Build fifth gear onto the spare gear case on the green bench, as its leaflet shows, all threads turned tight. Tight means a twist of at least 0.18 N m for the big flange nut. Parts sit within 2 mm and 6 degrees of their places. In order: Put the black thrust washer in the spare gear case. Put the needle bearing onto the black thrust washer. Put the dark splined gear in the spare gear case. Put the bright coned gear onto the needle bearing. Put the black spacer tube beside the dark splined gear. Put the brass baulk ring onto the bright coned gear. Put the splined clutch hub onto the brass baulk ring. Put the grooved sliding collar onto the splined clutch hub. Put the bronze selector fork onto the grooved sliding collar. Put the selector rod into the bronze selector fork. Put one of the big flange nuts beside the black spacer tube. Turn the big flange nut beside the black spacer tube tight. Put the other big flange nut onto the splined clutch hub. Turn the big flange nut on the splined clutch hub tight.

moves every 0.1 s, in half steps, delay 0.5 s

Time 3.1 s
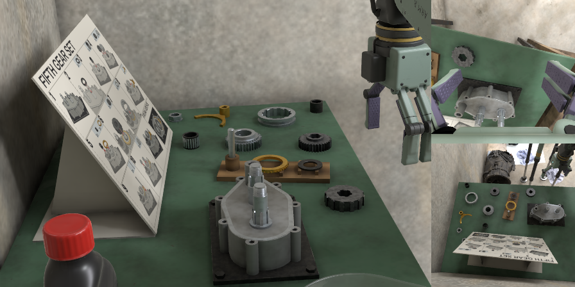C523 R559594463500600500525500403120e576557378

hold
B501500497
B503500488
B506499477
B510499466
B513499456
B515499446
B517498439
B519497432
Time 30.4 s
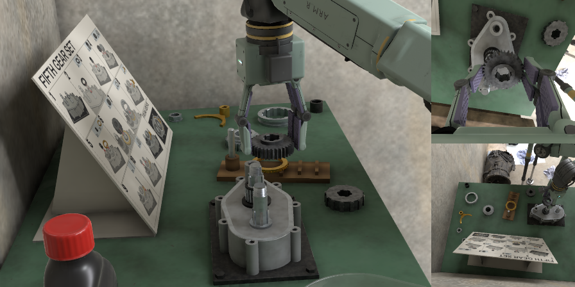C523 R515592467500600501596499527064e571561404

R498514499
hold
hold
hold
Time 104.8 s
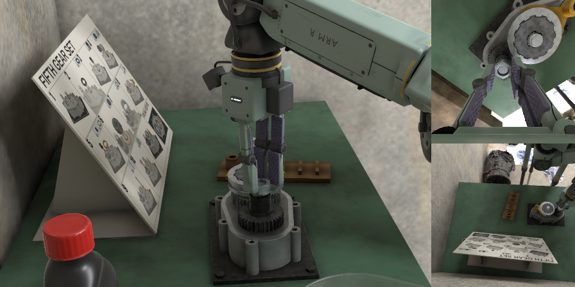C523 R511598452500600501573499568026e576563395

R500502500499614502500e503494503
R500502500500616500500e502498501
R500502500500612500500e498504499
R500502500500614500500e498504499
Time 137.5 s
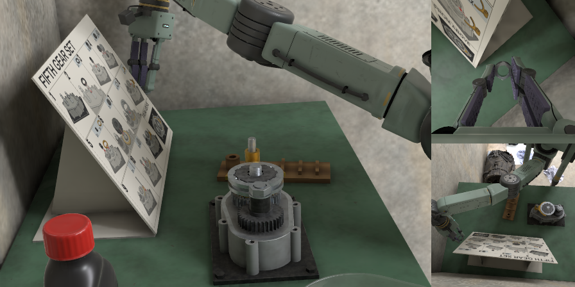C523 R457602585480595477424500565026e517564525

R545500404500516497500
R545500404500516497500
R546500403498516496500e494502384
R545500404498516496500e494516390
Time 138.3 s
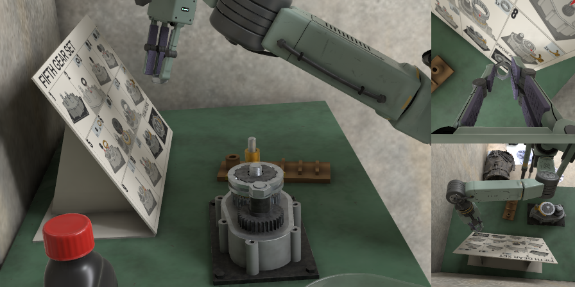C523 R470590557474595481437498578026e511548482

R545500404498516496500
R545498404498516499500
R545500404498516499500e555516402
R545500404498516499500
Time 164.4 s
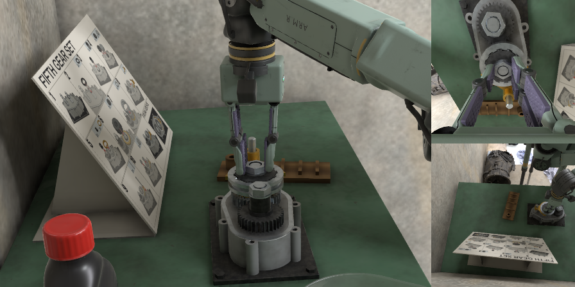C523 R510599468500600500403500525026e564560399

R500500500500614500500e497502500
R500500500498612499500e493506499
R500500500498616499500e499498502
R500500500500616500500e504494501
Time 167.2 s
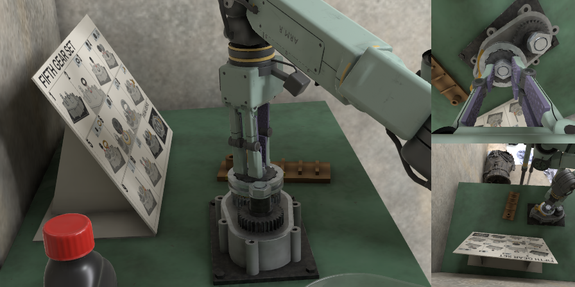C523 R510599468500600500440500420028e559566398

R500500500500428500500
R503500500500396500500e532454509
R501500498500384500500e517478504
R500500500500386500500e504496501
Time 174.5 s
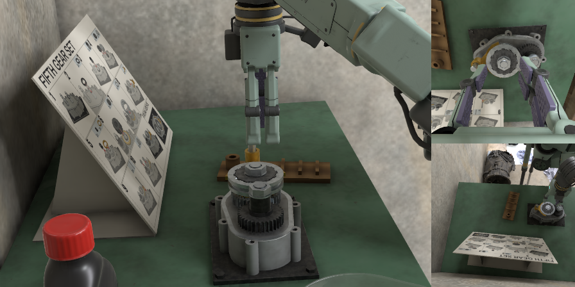C523 R514584469500600500498500400056e562558400

R502500501
hold
hold
hold
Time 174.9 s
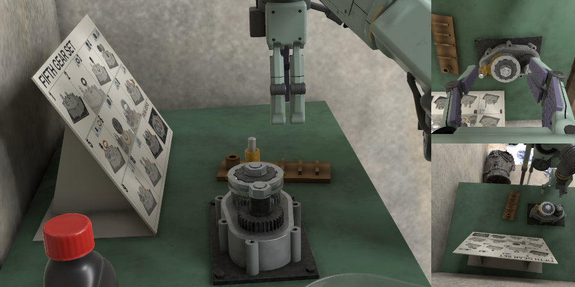C523 R522579470500600500498500400081e564557400

hold
hold
hold
hold
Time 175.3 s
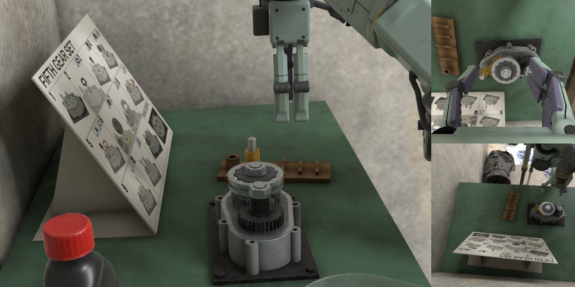C523 R523578470500600500498500400081e565557400

hold
hold
hold
hold
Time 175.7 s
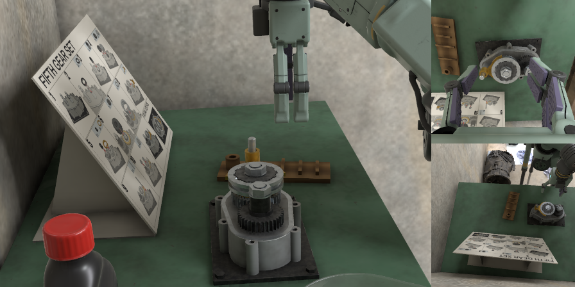C523 R523578470500600500498500400081e565557400

hold
hold
hold
hold
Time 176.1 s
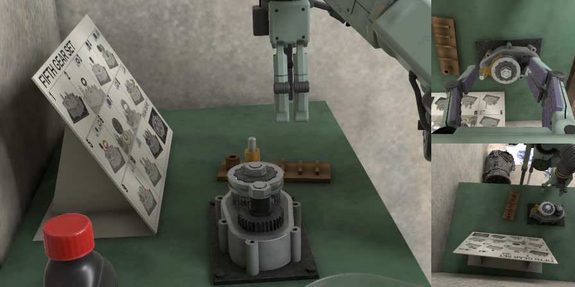C523 R523578470500600500498500400081e565557400

done
